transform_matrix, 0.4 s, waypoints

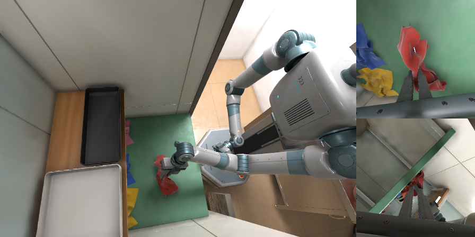R 416 120 833, 92 39 -8, -17 55 82, 13. L 647 172 856, 37 28 -89, -93 3 -37, 12. Base. Camera 696 257 1850, -16 -38 -91, -98 13 12
right matrix: -0.359 -0.165 0.918 0.416 0.739 0.551 0.388 0.120 -0.570 0.818 -0.076 0.833; gripper: 0.013
left matrix: 0.078 -0.928 0.366 0.647 -0.959 0.032 0.283 0.172 -0.274 -0.372 -0.887 0.856; gripper: 0.012
base: 0.000 0.000 0.000

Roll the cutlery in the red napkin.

right matrix: -0.357 -0.166 0.919 0.416 0.740 0.550 0.387 0.121 -0.570 0.818 -0.074 0.833
left matrix: 0.071 -0.952 0.298 0.659 -0.959 0.017 0.283 0.168 -0.274 -0.305 -0.912 0.838; gripper: 0.010
